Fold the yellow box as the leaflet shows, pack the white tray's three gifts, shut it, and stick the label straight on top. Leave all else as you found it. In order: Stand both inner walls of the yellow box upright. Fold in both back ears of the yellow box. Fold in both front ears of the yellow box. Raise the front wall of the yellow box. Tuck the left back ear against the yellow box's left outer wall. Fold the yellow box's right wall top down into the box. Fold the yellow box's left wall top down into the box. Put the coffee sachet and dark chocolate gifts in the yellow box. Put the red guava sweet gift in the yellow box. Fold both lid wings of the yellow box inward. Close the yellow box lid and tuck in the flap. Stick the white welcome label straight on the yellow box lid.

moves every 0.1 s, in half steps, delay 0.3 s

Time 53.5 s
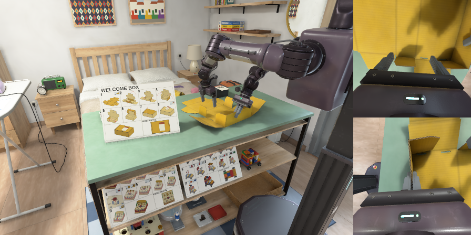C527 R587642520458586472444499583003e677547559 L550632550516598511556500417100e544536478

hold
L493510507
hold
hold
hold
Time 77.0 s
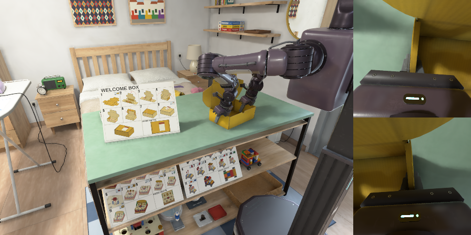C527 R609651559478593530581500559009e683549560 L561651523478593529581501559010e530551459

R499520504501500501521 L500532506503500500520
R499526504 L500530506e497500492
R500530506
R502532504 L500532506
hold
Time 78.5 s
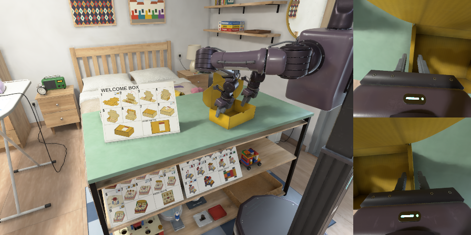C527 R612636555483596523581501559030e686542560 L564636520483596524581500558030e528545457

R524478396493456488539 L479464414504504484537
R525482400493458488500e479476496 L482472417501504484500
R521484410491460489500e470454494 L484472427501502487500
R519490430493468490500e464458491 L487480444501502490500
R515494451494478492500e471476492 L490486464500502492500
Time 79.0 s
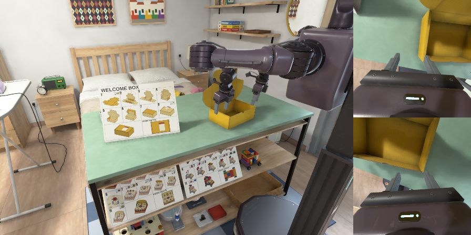C527 R619624529489599509556498583070e685534560 L560621499497597523582489556070e521537433

R508498477496488496500 L495496482500502494500
R501502496
hold
hold
hold
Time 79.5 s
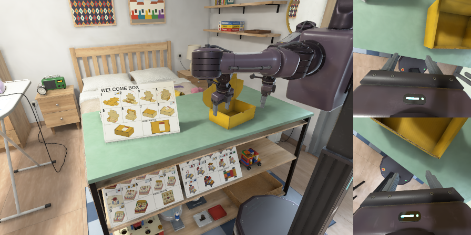C527 R623620515493600503536499593073e679528559 L557616487505597524582482554074e521537410

hold
R499504501
R499504501
R499504501
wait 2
B500501500
B499503499
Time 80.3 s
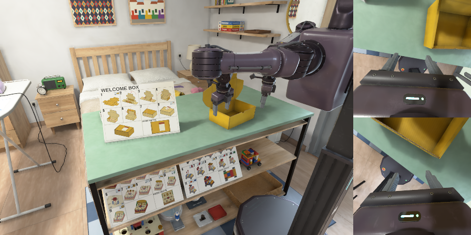C527 R623620514494600503536500593073e679528559 L557616487505597524582482554074e521537410

B498506497
B498510495
B497513494
B496516493
B495520492
B494523490
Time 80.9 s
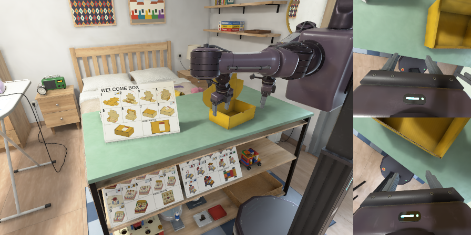C527 R622620513493600503537500593073e678528557 L556616486505597524583483553074e519537409

B493526488
B492528487
B492531486
B492535485
B491538483
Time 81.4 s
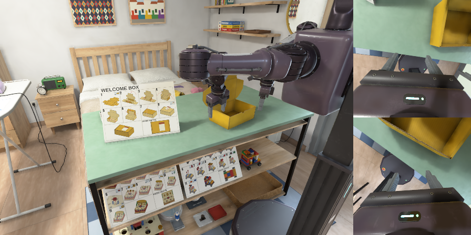C527 R616620505494600503540500591073e674528547 L550616481506597524585483551074e510537405

B490540482
B489542481
B488545480
B488548479
B488550478
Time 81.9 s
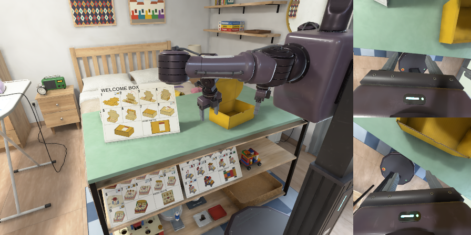C527 R606620493494600503546500589073e667528531 L539617472507597523587483545074e494537399

B487552477
B487554475
B487556475
B486558474
B485559474
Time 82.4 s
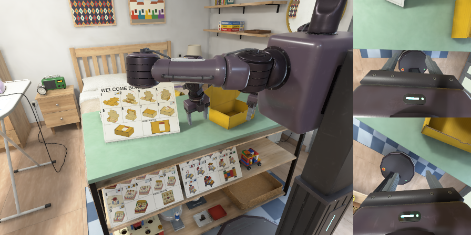C527 R592620476494600504553500585073e655528509 L523616461509597523591483538074e472537392

B485561473
B485562472
B485564471
B485564471
B484565471
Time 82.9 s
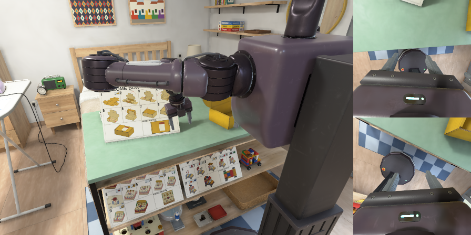C527 R573620458495600505561500579073e639528485 L502616450511597522594483528074e445537387

B484566471
B484567471
B484567470
B484567470
B484567470
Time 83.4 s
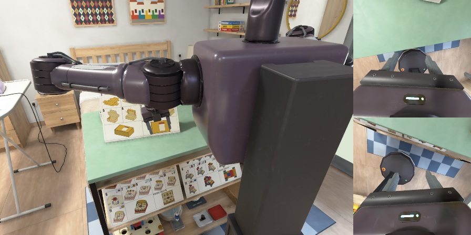C527 R549620440495600505570500572073e618528460 L478617441514597520597483518074e415537384

B484566471
B484566471
B484566470
B485566470
B485564471
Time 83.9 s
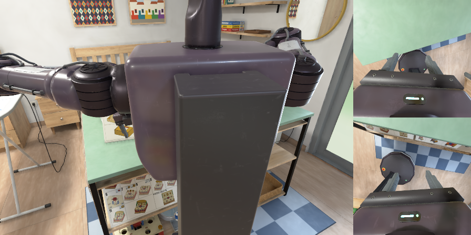C527 R523620425496600506578500563073e594528436 L453617434516597519598482506074e383537385

B485563472
B485562473
B485562473
B485560473
B486558474
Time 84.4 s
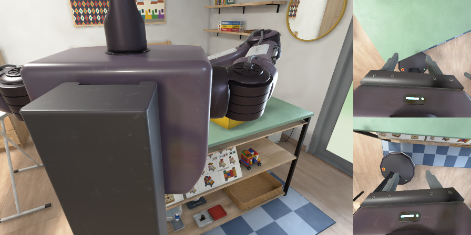C527 R496620413497600506584500554073e568528417 L427617430518597517598482495074e353537389

B486556475
B487555475
B487553476
B487551478
B488548479
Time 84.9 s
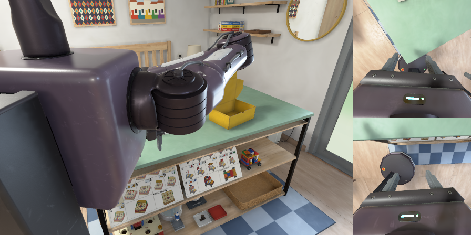C527 R470620405497600506589500545073e542528401 L403617428520597515597482485074e325537396

B489545480
B489543481
B490541481
B491538482
B491535484
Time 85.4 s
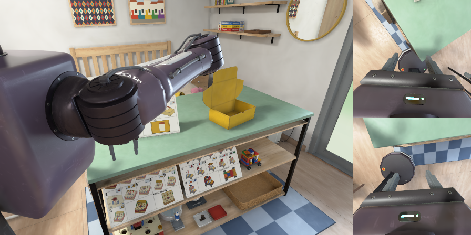C527 R448620400498600507593500537073e519528390 L383617429521597513596482477074e303537403

B492532485
B493530487
B494526489
B494522490
B494519492
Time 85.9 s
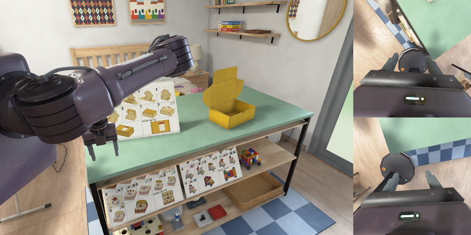C527 R430621401499600506595499531073e503528382 L367618434522597511594481471074e287536411

B495517493
B497514494
B498511495
B498508496
B498505498
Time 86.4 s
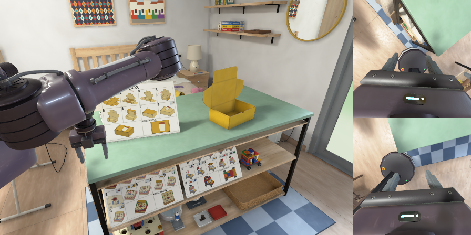C527 R422620396498600507596500527073e494528377 L361616432522597511593483467074e278536416

hold
hold
hold
hold
hold
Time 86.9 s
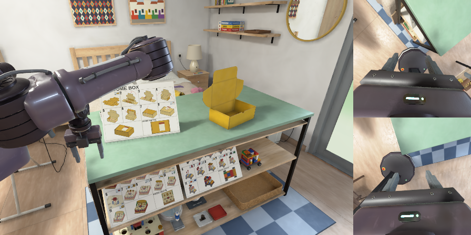C527 R418620397498600507596500526073e490528376 L358616433522597511592482466074e275536418

hold
hold
hold
hold
hold
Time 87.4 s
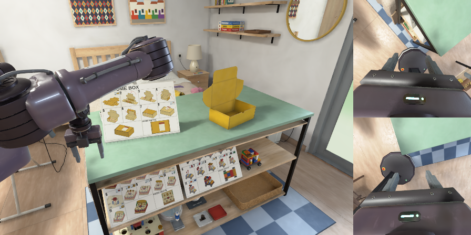C527 R418620397498600507596500526073e490528377 L358617433522597511593482466074e275536417

R504504501 L504502501 B500502498
B502509493
B504519486
B506530477
B508539470
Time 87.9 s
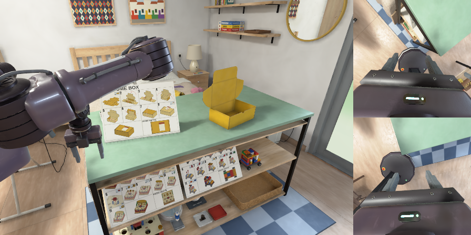C527 R418620397498600507597500526073e490528376 L358617433522597511592483466074e275536418

B509546465
B511551461
B512554459
B512554458
B511553459
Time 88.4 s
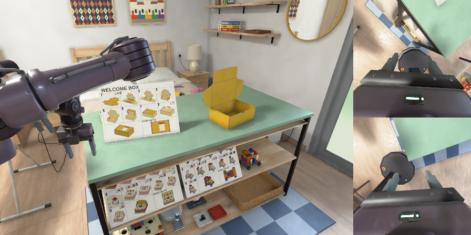C527 R408620403499600507599500516073e478528376 L351617446523597508588482457074e268536436

B510549462
B509543467
B507535473
B505526480
B504515489
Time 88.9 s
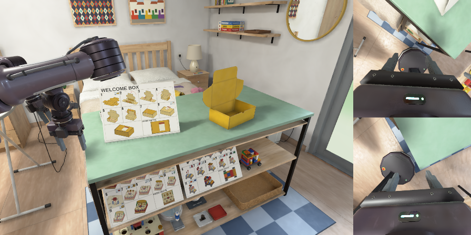C527 R394620414500600507600500500073e460528375 L345617465524597504580482443074e262536468

B505505498
B507504500
B511514496
B516528490
B520539485
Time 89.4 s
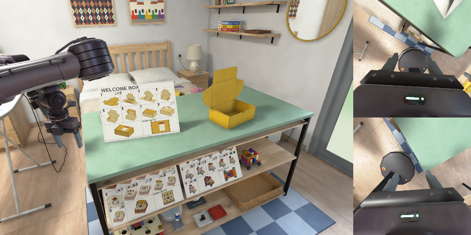C527 R390620418501600507600500495073e451528376 L344617472524597503577482439074e260536482

B524547483
B527552482
B528553481
B527552481
B526549482
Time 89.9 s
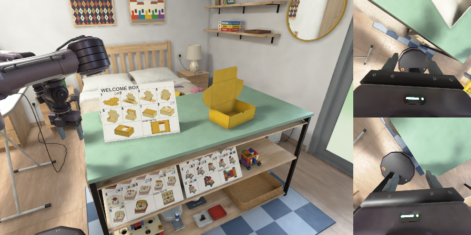C527 R384621436501600507600500490073e445528390 L340617492525597502575482436074e257536501

B524544484
B520537487
B515528491
B510516496
hold
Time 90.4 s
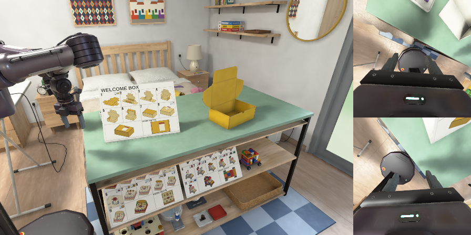C527 R377620460502600507599500483073e434528409 L337617518525597500570482431074e255536536

B503497505
B503497504
B503500502
B501503499
B500507496
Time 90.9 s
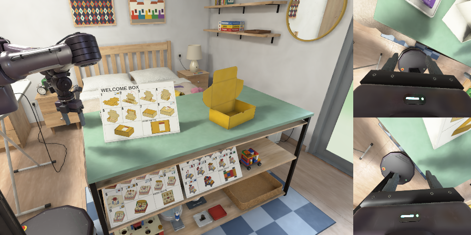C527 R375620465502600507598500482073e431528414 L336616524525597500569483429074e255536546

B499508496
B499508496
B500508497
B502508497
B503508497
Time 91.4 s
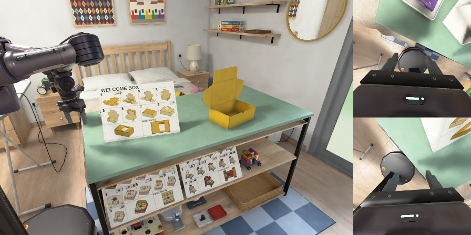C527 R375621468502600506598500482073e431528418 L336617527525597500569482430074e255536548

B504508497
B505508497
R503502500 B505508497
B505508497
L504502498 B505509497
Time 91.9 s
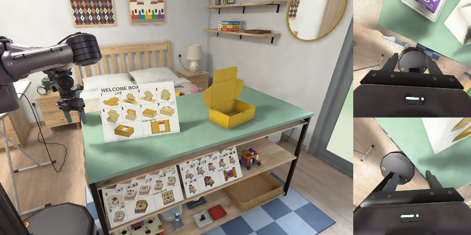C527 R374621471502600507598500481073e429528420 L336617530525597500568482429074e255536552

B505509497
B504510497
B504510497
B505510496
B505509496
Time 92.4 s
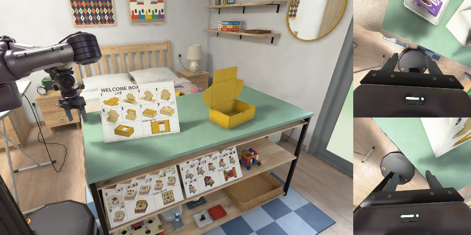C527 R373620475502600507598500480073e428528424 L336617535525597499567482428074e255536558

B504509497
B504509497
B505509497
B505508497
B504507497
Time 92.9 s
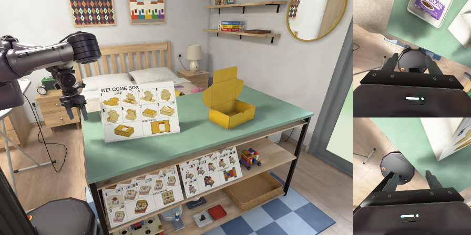C527 R372620480502600507598500478073e426528428 L335617540525597499566482427074e255536564

B503507497
B503507498
B503506498
B503506498
B503505498
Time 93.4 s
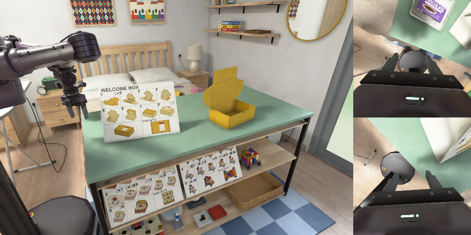C527 R371620484502600507597500477073e424528431 L335617545525597499565482426074e255536570

B502504499
B502503499
B501503499
hold
hold
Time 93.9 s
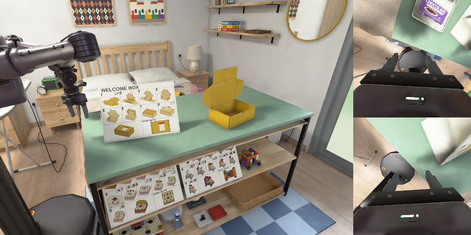C527 R371620487502600507597500477073e423528434 L335617548525597498565482426074e255536573

hold
hold
L504502498
L504502498
hold
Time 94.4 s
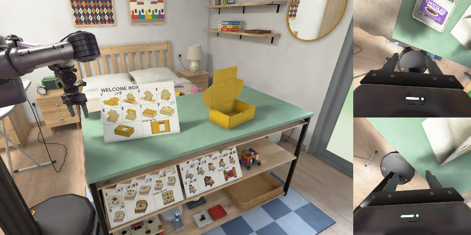C527 R370620487502600507597500477073e423528434 L335617548525597499565482426074e255536574

hold
hold
R504504498
hold
hold
hold
hold
L504502498
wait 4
L534508505501504501500
L567514508504506501500
L591518511506508503500
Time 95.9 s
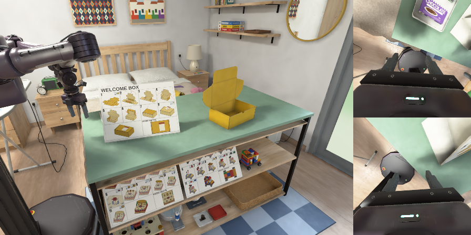C527 R370620487502600507597500476073e423528434 L335616547525597499565482426074e255536574

L604518515506510503500
R504504498 L611520516506510503500e579498503
L611520516506512503500e581496496
L609520515507512501500e579498489
L608520516509510503500
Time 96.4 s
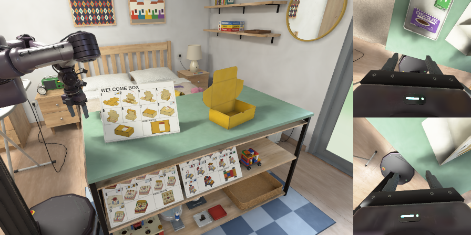C527 R371621487502600507597500476073e423528434 L352620550523597500560486421074e275536577

L611520516509510503500
L611522516507512501500
L611522516507512501500
L610520518506510503500
L601520515506510503500e566502455
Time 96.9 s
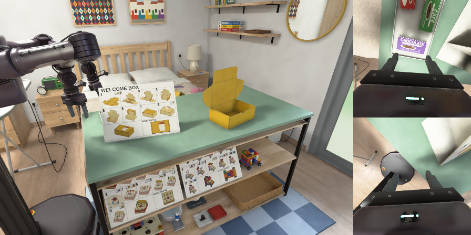C527 R370621487502600507597500476073e423528434 L382624554520598504552493415074e305536572

L591518514507510501500
L573514513506506500500
L556512511503504500500
L530510509
L513506504
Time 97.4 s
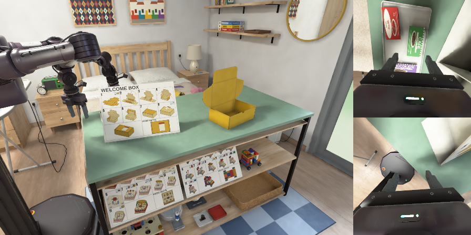C527 R370621487502600507597500476073e423528434 L409629557519598507543499410074e330540555

hold
hold
L510538501501498501500
L513572501
L513584501500498500500
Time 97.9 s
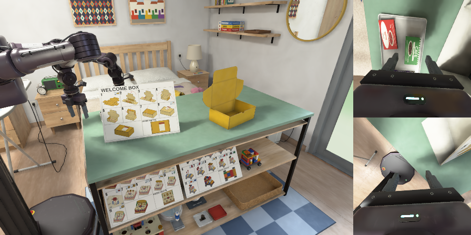C527 R370621487502600507597500476073e423528435 L416630558519598508541500409074e336542548

L511574502
L507556504
L506536503
L507522501
L507516501
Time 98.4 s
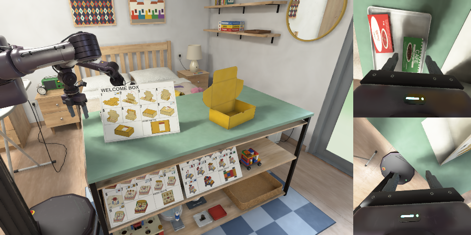C527 R370621487502600507597500476073e423528435 L417645558519598509543500410074e339551543

hold
hold
L507506504500500500472
hold
L509506503
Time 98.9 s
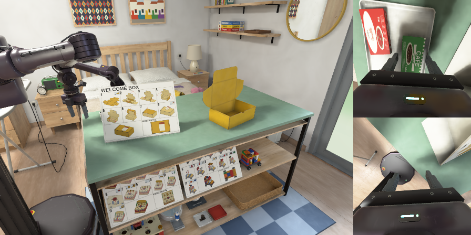C527 R370621487502600507597500477073e423528435 L417650558519598509543500410074e339555541

hold
hold
hold
L507502501
L507474501e481464540
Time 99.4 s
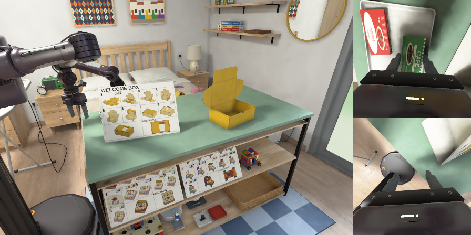C527 R370621487502600507597500476073e423528435 L417650558520598509543500410056e339555541

L501442501
L482422499499498501500
L457420496499496501500
L430440492497492500500
L409466489494490497500
